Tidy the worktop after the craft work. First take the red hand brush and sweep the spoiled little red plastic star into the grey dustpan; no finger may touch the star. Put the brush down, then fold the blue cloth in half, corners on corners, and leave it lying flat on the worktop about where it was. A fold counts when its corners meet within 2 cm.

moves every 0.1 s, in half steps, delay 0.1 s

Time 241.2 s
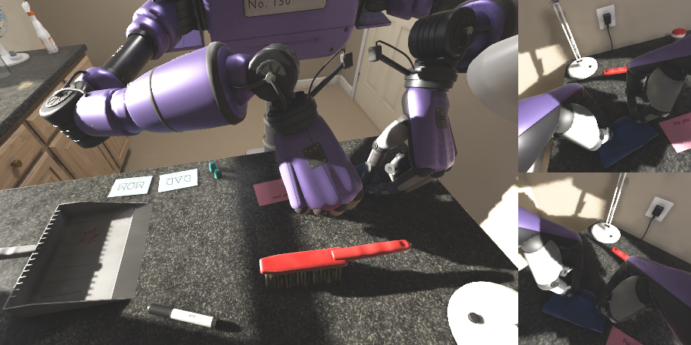C544 R538622349522591534532527409000t527569716i529593717m511578611r483574599l462573589e393571381 L563622358461591514469473591000t527431716i529407718m512423615r483429603l463429593e689564436

Li500501500m500499496r500498497l500499497
Lt500498500i500501500m500498497r500498498l500498498
Lt500497499r500498498
Rt500502500 Li500502500r499497498
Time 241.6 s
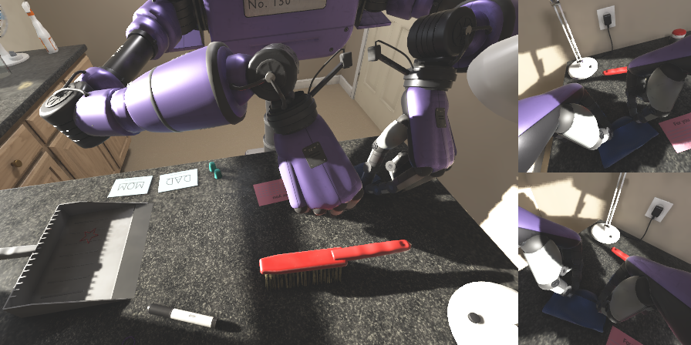C544 R538622349522591534532526409000t527570716i529593717m511579610r482575598l461573589e393571381 L563622358461591513468473591000t527431716i529407718m512421611r483427599l462427590e689564436

Lr499498499
R497498506496500498500t500501500i500501500 L499498506496500498500t500499500i499500500m500501503r500501503l501501502
R497498508494500497500 L497498510492500497500t500504501i499495501m500501506r500502506l502504509
R497498510492500497500t499499500i499502501m500499503r500499503l501499503 L495498511492500497500t500507501i499491501m499502516r500504513l501503509
